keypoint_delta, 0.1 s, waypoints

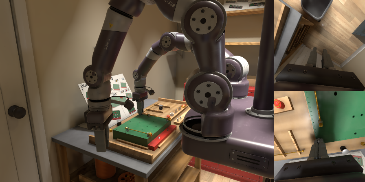R 11 407 1125, 0 100 0, -54 0 -84, 5. L -115 314 565, 0 100 -1, -16 -1 -99, 20. Base. Camera 494, -1 24 97, 100 3 0

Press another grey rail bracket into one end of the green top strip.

R500498500508500512492500488 L500500499500501501500501501 B501501500
